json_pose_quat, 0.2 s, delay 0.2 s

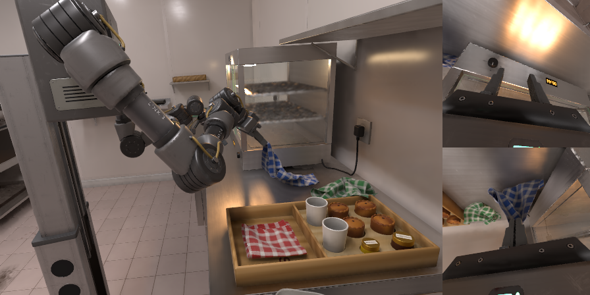R 576 -36 176, 66 4 -75, -6 100 0, 2. L 506 254 114, 54 2 -84, -4 100 0, 50. Base. Camera 195 -886 456, 24 92 -30, 96 -28 -7
{"right": {"position": [0.576, -0.036, 0.176], "rotation": [0.353, -0.029, 0.935, 0.011], "gripper": 0.002}, "left": {"position": [0.506, 0.254, 0.114], "rotation": [0.280, -0.021, 0.960, 0.005], "gripper": 0.050}, "base": [0.000, 0.000, 0.000]}

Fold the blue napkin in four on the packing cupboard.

{"right": {"position": [0.570, -0.037, 0.179], "rotation": [0.357, -0.029, 0.934, 0.011]}, "left": {"position": [0.502, 0.253, 0.117], "rotation": [0.282, -0.021, 0.959, 0.006]}, "base": [-0.074, 0.003, -0.075]}
